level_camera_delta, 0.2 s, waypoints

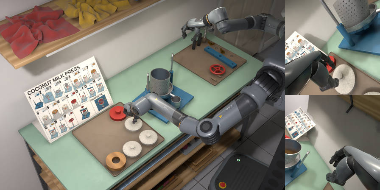R 254 1133 1598, -19 98 9, -89 -21 41, 30, tips 17 23 124, 26 70 125, 6 70 125, -13 40 67. L -57 1388 1233, -11 99 0, 40 4 -91, 18, tips 17 -23 123, 26 -70 125, 6 -44 75, -13 -40 67. Base. Camera 2236, 0 70 71, 100 0 0

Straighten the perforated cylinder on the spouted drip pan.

R466507474501504503499t500500500i500500500m500500500r500500501 L500499500500501500501t500501501i500500500m500500500r500500500 B500500500
